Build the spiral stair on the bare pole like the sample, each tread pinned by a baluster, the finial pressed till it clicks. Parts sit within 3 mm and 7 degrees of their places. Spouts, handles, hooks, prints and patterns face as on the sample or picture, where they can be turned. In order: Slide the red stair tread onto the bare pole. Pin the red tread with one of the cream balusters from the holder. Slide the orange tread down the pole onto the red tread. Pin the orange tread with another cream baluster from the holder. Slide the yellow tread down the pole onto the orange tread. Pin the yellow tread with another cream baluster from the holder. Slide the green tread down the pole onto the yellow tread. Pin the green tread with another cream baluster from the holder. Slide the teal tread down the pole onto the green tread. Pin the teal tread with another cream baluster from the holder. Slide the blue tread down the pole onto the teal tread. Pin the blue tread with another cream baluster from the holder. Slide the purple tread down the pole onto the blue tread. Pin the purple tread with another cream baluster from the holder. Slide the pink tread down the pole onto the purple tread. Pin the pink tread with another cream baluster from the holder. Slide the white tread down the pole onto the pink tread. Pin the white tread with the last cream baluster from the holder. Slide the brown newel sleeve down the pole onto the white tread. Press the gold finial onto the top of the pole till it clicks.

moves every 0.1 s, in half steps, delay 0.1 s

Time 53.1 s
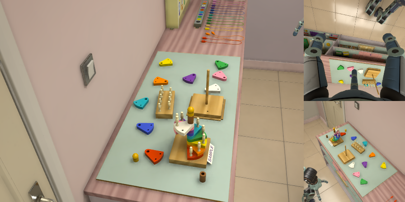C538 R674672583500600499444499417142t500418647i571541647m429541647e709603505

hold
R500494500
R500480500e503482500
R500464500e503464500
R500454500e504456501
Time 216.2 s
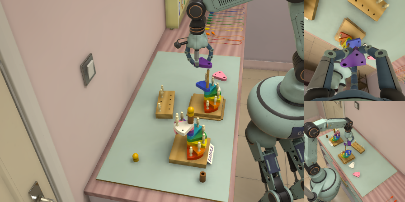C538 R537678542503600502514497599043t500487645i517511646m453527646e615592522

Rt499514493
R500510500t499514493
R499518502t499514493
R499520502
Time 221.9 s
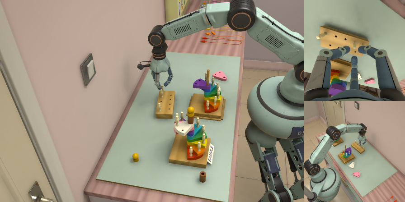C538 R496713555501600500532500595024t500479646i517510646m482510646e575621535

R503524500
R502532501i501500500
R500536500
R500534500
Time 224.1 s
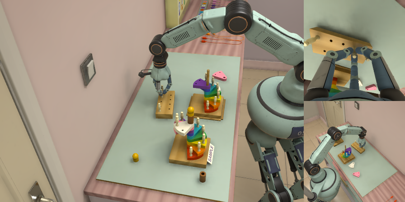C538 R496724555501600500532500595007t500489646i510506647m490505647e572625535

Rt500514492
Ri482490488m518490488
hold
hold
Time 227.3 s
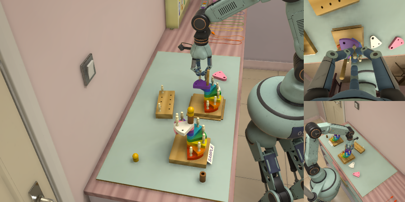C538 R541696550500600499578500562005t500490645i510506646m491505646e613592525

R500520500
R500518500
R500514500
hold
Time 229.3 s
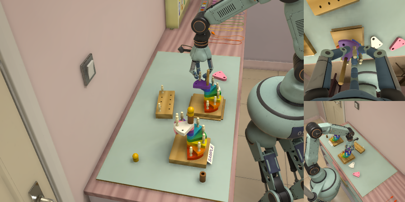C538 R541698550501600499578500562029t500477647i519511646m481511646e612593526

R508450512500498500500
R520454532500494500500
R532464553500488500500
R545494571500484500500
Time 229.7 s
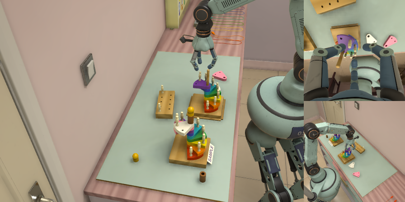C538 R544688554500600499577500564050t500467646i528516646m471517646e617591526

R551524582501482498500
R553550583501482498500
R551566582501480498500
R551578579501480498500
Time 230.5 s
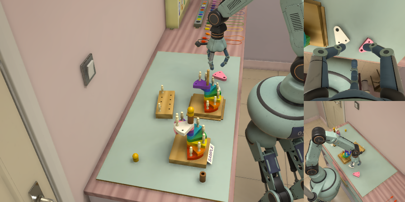C538 R566712589500600499554501584050t500467646i528516646m471517646e615593544

R535568555501484498500
R527552543502486501500
R518534528502492501500
R510516513503496500500
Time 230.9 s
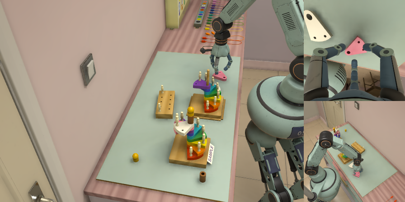C538 R573725600500600499545501589050t500467646i528516646m471517646e611598557

hold
R500500500
hold
Rt500495500i507504500m493504500
hold
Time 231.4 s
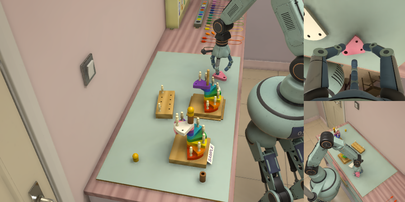C538 R573727602500600500544500590050t500467646i528516646m471517646e610599558

Ri507504500m492504500
Rt500499500i506504500m493504500
hold
hold
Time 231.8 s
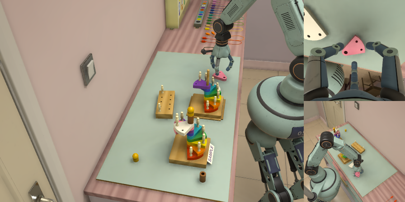C538 R573727602500600500544500590066t500462646i536521646m463521647e610599558

hold
hold
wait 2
R500510500
R500520500
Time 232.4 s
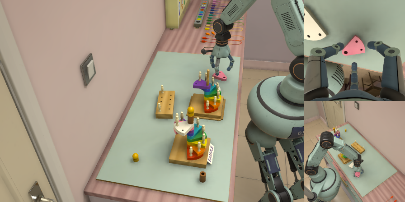C538 R573727602500600500544500590070t500462646i539523646m460523647e610599558

R498526499
R498528499
R500524500
R502520501
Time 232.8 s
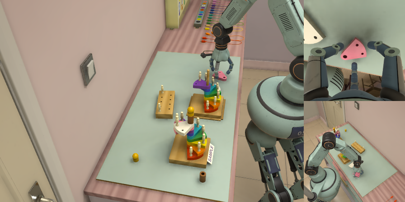C538 R573732601500600500544500590070t500462646i539523646m460523647e607601561

R500514500
R500508500
hold
hold
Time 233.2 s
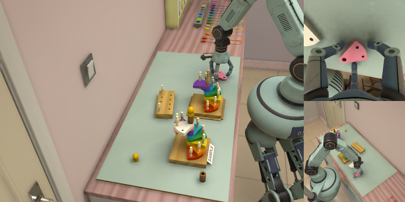C538 R573735601500600500544500590070t500462646i539523646m460523647e606602562

hold
Rt500505500i496497500m504497500
hold
Rt500505500i496497500m504498500
Rt500505500i496498500m505498500
Rt500505500i496498500m505498500
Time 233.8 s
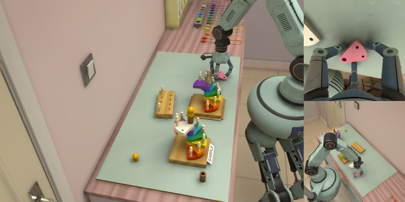C538 R573735601500600500544500590061t500467646i535520646m463521647e606602562

Rt500505500i496498500m504497500
Rt500505500i496498500m504497500
Rt500505500i496498500m504497500
Rt500504499i494497499m506497499
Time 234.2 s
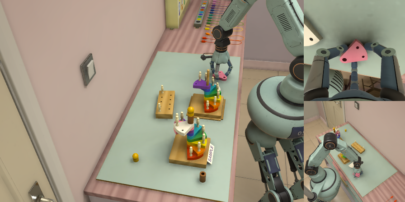C538 R573735601500600500544500590052t500472647i532518647m467519647e606602562

Rt500513494i482489493m519489493
Rt500522489i471483486m530483486
Rt500525487i468481483m533481483
Rt500524488i469482484
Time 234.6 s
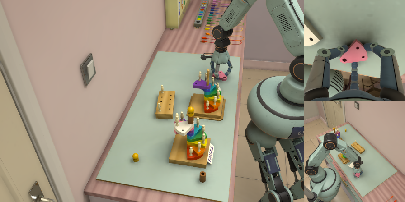C538 R573735601500600500544500590047t500475646i529517646m469518646e606602562

hold
Rm532481483
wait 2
R498486499
R498468496500498500500
R495444488500494500500
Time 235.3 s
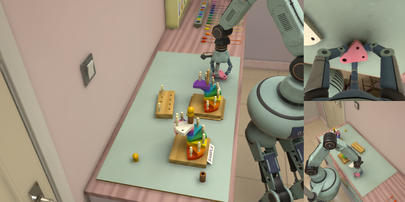C538 R573733601500600500544500590047t500475646i529517646m470518646e606602562

R490426478498488499500
R481412466500480500500
R476404457500474500500
R473402448500470500500
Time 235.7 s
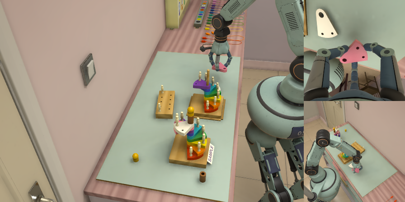C538 R570716596500600500533500594047t500475646i529517646m470518646e613595552

R468406442498468499500
R463412435498466499500
R460420430500466500500
R458428423499466502500
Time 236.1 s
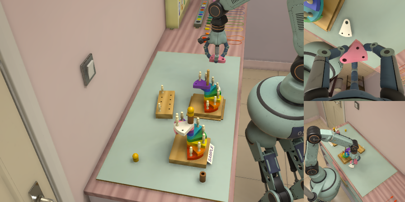C538 R564698584500600500512500599047t500475646i529517646m470518646e621590538

R457434417497466500500m531480484
R453440413498466499500
R450452411498468499500
R448460407499468502500
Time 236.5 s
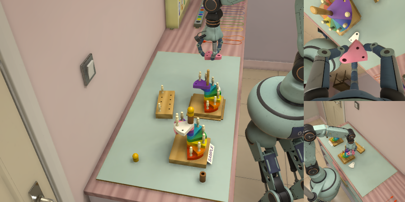C538 R555684567500600501487499599047t500475646i529517646m469518646e625588528

R449468408499468502500
R454480415497470500500
R458492423497472500500
R468504445500480500500
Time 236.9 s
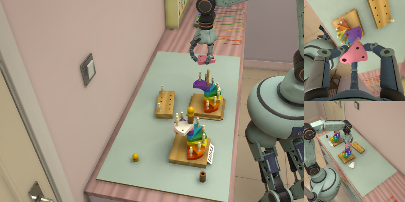C538 R543676545500600500461500592047t500475646i529517646m469518646e623589522

R482512469500488500500
R492510488
R497504497
R500500500499500502500
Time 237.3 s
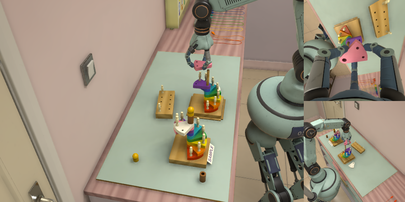C538 R540678539500600501453500588047t500475646i529517646m469518646e620590520

hold
R500502500
R500510500
R500518500501500498500
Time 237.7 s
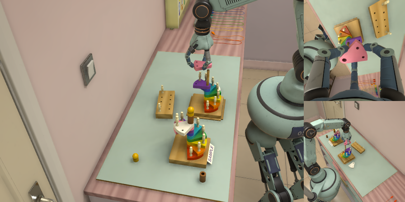C538 R540678539500600500453500588047t500475646i529517646m469518646e621590520

R500518500
R500516500
R500516500
R500516500
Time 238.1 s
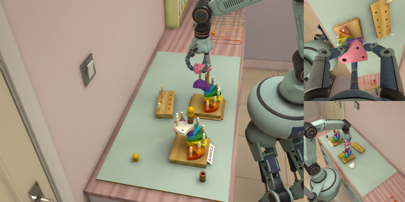C538 R540682539500600501453500588047t500475646i529517646m469518646e619590520

R500526500
R500538500
R500550500
R500562500498498499500
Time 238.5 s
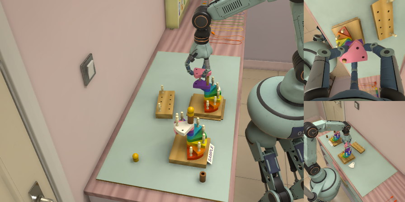C538 R540689539500600501453500588047t500475646i529517646m469518646e617591520

R500558500498496499500
R500546500497496497500
R500530500
R500518500498498499500
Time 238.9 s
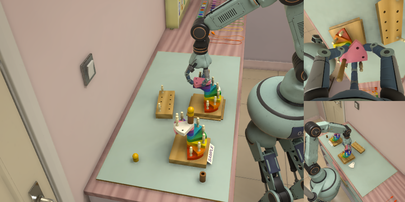C538 R540700539502600499451502587047t500475646i529517646m469518646e611593521

hold
R500502500
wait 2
R500500500t500491500i509505500m492505500
Rt500486500i510506500m489507500
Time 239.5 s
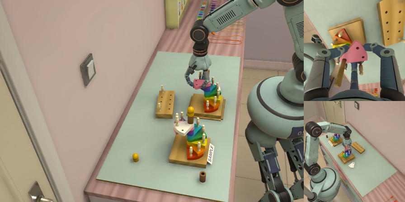C538 R540702539503600499451502587047t500475646i529517646m469518646e610594521

Rt500486499i510506500m488507500
Rt500494500i508505500m489506500
Rt500504500i501500500
Rt500507501i497498500m499500500
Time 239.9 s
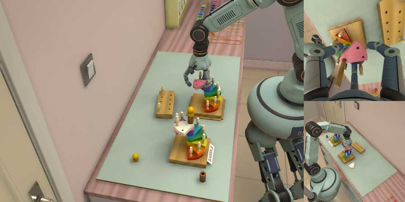C538 R540702538502600499451502587071t500461645i539523646m459524646e610594521

Rm505497500
Rt500503500m511494500
Rm509495500
Rm503499500
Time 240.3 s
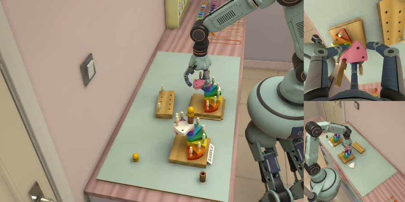C538 R540702539503600499451502587063t500468646i536521646m461522646e610594521

Rt500500501m498501500
Rt500499501
R500496500m498501500
R500480500
R500460500
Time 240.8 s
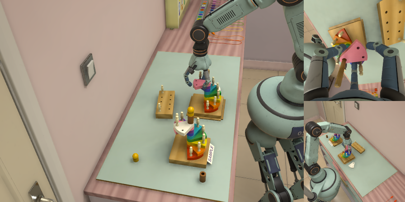C538 R540702539503600499451502587061t500468647i536521646m464521646e610594521

R500444500i500500501
R500438500
R500460500
R500486500
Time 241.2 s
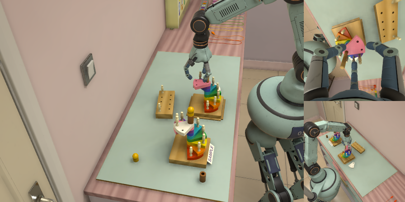C538 R540691538502600499451502587062t500468647i536521647m463521646e615592521

hold
hold
R486492498500506500500t500505500i489494500m510494500
R468484494500516500500
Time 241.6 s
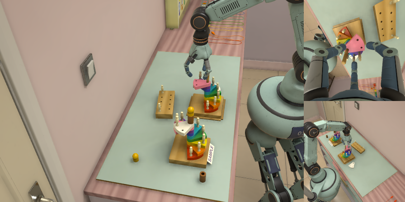C538 R540689538502600499451502587062t500468647i536521647m463521646e615592521

R442494488500526500500t500505500i489493500m510494500
R418510483502534501500t500505500i493496499m510494500
R402532480502538501500t500504500i495497499m504498500
R399552481502538501500t500503500i495497500m504498500
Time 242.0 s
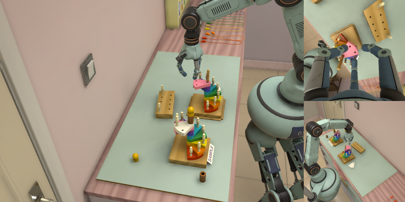C538 R528688536502600499468502595040t500474647i524514647m475515647e606596521

R399568481500540503500t500502499i498498499m502499499
R403572482500540503500t500506498i492495497m509495497
R413572482500538503500t500502499i498499499m502499499
R426566485500536503500t500504499i494497498m506497498
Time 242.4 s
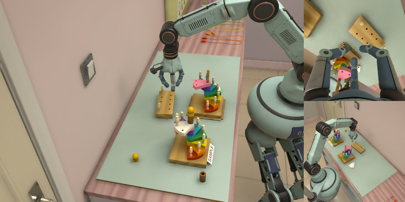C538 R506701532502600499497501600029t500479646i519511646m480512646e586610522

R447550489500530503500t500497502i503502502m498501502
R465534495500522503500
R484516497t500497501
R496504499
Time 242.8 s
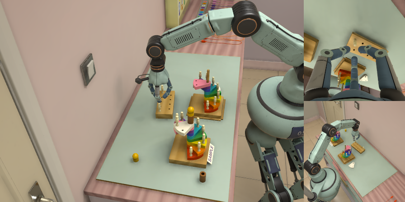C538 R494712529502600500519500598027t500479647i518511646m481511646e575622522

hold
hold
R500512500
R499524502
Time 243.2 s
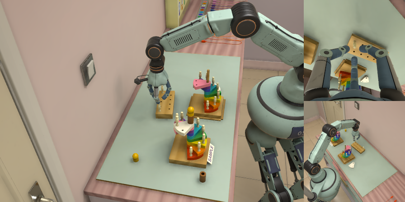C538 R493713529501600499520500598029t500478647i520511647m480511647e574622522

R499534502
R500538500
R500534500
R500526500
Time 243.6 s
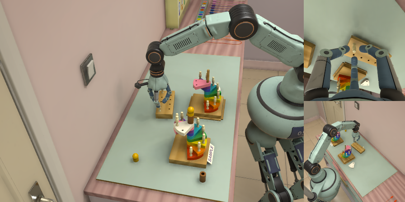C538 R493719529501600499520500598029t500478647i520511647m480511647e573624522

R500516500
R501510498
hold
R500502500
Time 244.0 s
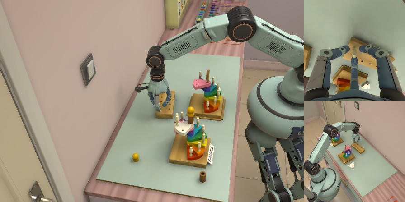C538 R493723529501600499520500598029t500478647i520511647m480511647e572626522

hold
hold
Rt500505500i496497500m505497500
hold
Rt500505500i495497500m505497500
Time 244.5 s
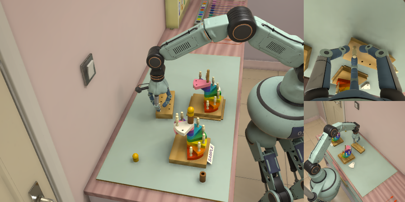C538 R493724529501600499520500598028t500479647i519511647m481511647e572626522

Rt500505500i495498500m505497500
Rt500505500i495498500m505497500
Rt500505500i495497500m505497500
Rt500505500i495497500m505497500
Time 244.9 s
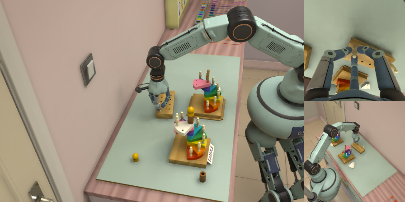C538 R493724529501600499520500598014t500486647i513508647m487507647e572626522

Rt500505500i495497500m505497500
Rt500503498i495497497m506497497
Rt500509494i488493491m513493491
Rt500514491i481489486m519489486
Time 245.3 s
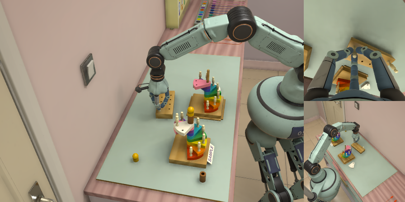C538 R493723529501600499520500598008t500488647i511506648m490506648e572626522

hold
hold
hold
R500482500
R500462500
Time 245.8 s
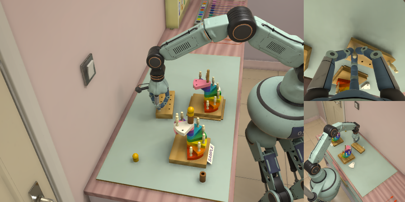C538 R493724529501600499520500598006t500489646i510506646m491505646e572626522

R503440500
R509424502500502500500
R526408509
R548398517500504500500
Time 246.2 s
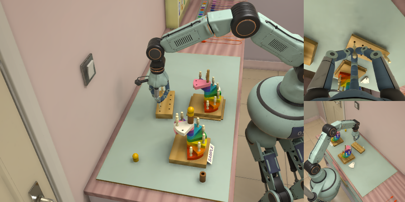C538 R494712529501600499520500598006t500489646i510506646m491505646e575621522

R570402525500504500500
R586414528500504500500
R600430534501504498500
R607444537501504498500
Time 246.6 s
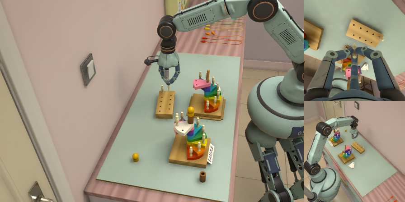C538 R508691534499600499523501597006t500489646i510506646m491505646e591606523

R604464535500504497500
R594482531500504497500
R569496524
R545504514
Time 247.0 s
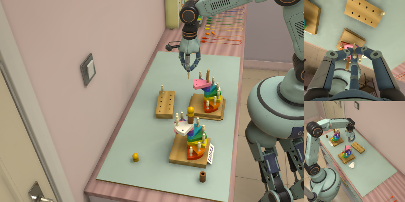C538 R528683541499600499526501597006t500489646i510506646m491505646e610594523

R522504508
R507502504
hold
hold
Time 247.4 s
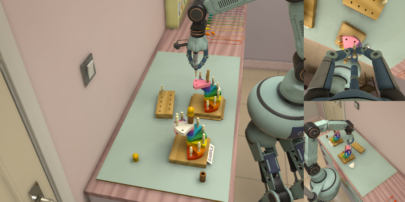C538 R536683544500600499526501596006t500489646i510506646m491505646e615592523

R502514501
R503524503500502500500
R502524501
R502520501
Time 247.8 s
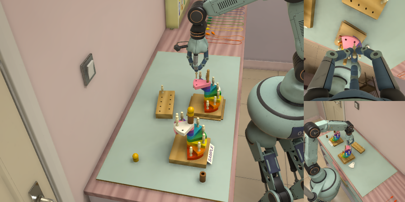C538 R537686544500600499527500596006t500489646i510506646m491505646e614592523

R500518500
R498518499
R500520497
R501522498
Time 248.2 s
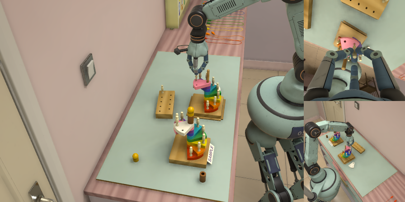C538 R537689544500600499527500596006t500489646i510506646m491505646e613593523

R500522500
R500520500
R500518500
R500518500
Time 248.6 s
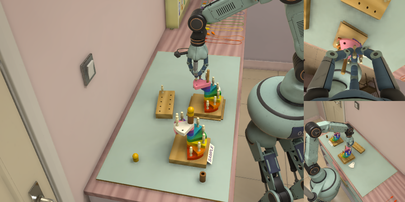C538 R537693544500600500527500596006t500490646i510506646m491505646e611593523

R500514500
hold
hold
hold
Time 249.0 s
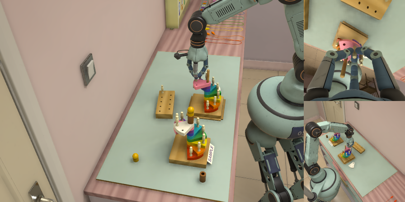C538 R537695544500600500527500596006t500489646i510506646m491505646e611593523

Rt500507497i490495495m509495495
Rt500499500i499500500m501500500
Rt500498500i502501500m498501500
Rt500496500i503502500m497502500
Rt500496500i503502500m496502500
hold
Rm497502500
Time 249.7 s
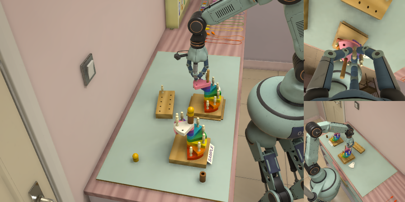C538 R537696544500600499527500596013t500485646i513508646m488507647e611593523

Rt500499500
Rt500499500i501501500m498501500
hold
Rt500499500
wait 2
R500486500t500488501i510506500m490506500
